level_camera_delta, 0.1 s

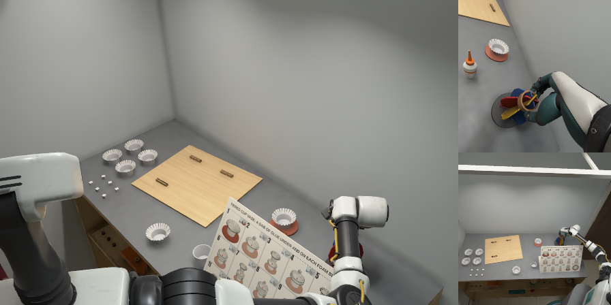R 290 965 921, -1 100 2, 8 -2 100, 37, tips 15 15 125, 24 70 126, 6 65 125, -10 41 59, -20 38 54. Base. Camera 1117, -3 58 81, 100 6 0

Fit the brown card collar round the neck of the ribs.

R501501500500500500485t501505499i500498500m500498500r500500500l501500500 B500500500
